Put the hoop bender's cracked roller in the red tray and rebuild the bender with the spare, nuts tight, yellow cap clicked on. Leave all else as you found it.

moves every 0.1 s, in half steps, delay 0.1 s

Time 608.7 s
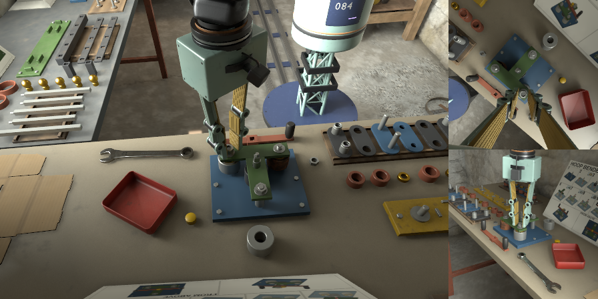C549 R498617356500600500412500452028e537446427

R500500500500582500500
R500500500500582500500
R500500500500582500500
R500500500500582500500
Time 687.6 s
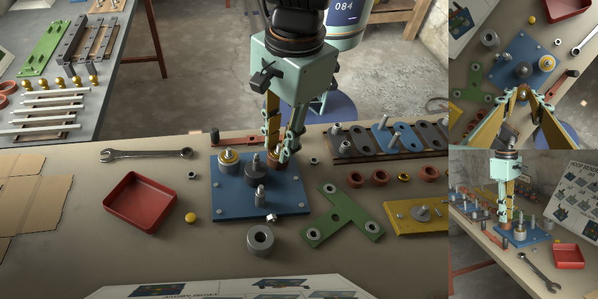C549 R525621358500600500444500583036e552442423

R497440490500498500500
R493440477500496500500
R484458447502490499500
R476480422502484499500
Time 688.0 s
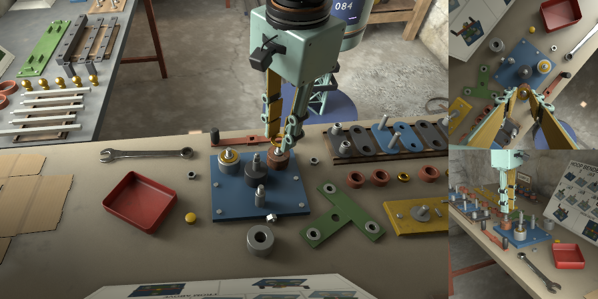C549 R525609356500600499443501582036e554435428

R469500401502480499500
R468504395500476500500
R467510389498476501500
R467512391496476502500
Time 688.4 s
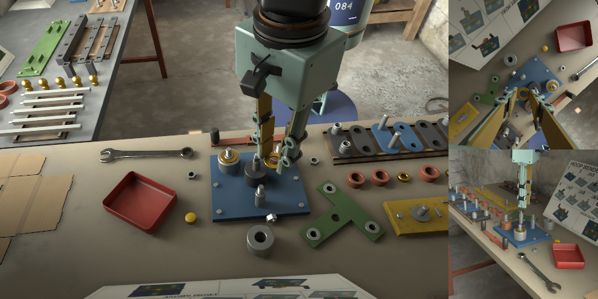C549 R519607337501600501432500573036e552446420

R469520399495480503500
R473530413495482503500
R481540440495488503500
R488546463494494501500
